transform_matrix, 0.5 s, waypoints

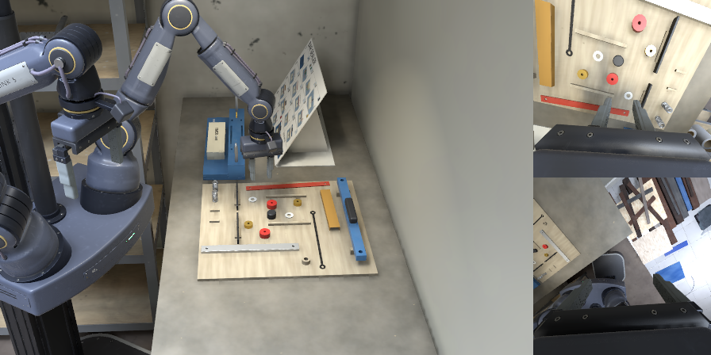R 381 -230 520, 0 0 -100, 0 -100 0, 110. L 359 434 111, -1 0 -100, -77 -64 1, 38. Base. Camera 1055 -919 1138, -37 74 -56, 89 45 0
right matrix: 1.000 0.000 -0.001 0.381 0.000 -1.000 -0.001 -0.230 -0.001 0.001 -1.000 0.520; gripper: 0.110
left matrix: 0.643 -0.766 -0.012 0.359 -0.766 -0.643 0.000 0.434 -0.007 0.009 -1.000 0.111; gripper: 0.038
base: 0.000 0.000 0.000

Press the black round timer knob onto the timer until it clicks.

right matrix: 1.000 0.000 -0.001 0.381 0.000 -1.000 0.000 -0.231 -0.001 0.000 -1.000 0.520
left matrix: 0.672 -0.740 0.001 0.415 -0.740 -0.672 -0.001 0.389 0.002 0.000 -1.000 0.076
